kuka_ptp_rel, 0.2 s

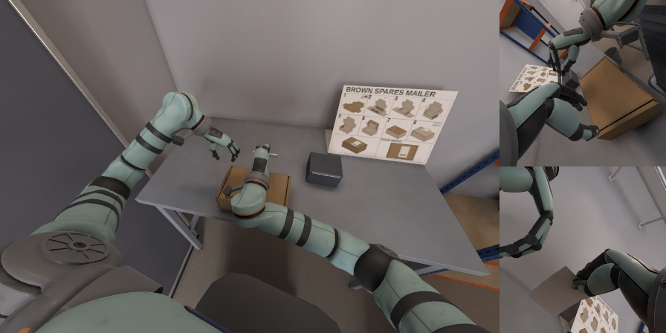R joints 56 -1 -68 93 -15 -105 110, 487 146 201, 84 7 -53, 53 4 85, 0, tips 13 34 104, 18 42 105, 4 43 106. L joints 33 54 -5 105 124 -110 -3, 453 274 167, 0 0 -100, -29 96 0, 40, tips 13 -13 104, 18 -66 105, 4 -66 105. Torso joints 264. Base. Head 22 43. Camera 123 33 569, 60 28 -75, 38 -93 -4

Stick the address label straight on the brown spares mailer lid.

R: PTP_REL {A1 -4.08, A2 -0.61, A3 -2.40, A4 5.48, A5 -1.45, A6 -4.92, A7 -0.72}
L: PTP_REL {A1 0.08, A2 0.02, A3 -0.02, A4 -0.08, A5 0.05, A6 -0.03, A7 0.00}
L: GRIP(40.2)
